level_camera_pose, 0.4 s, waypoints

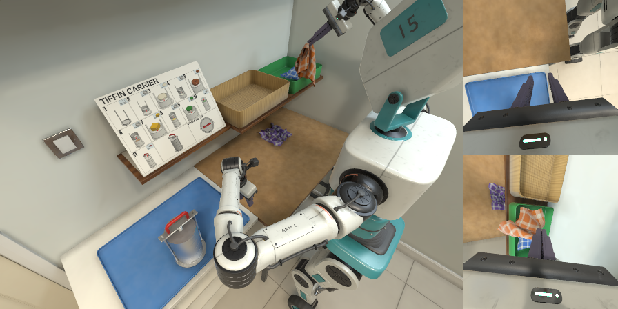R 361 318 1093, -48 73 48, -52 -68 52, 2. L 22 745 512, 17 97 17, 71 0 -71, 40. Base. Camera 900, -3 69 73, 100 5 0
R590580523452573548448432552002 L506686378517597517571500429040 B500500500

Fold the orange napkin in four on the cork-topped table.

R596584506460583540442444558000 L506686378518597518571500429040 B499500500
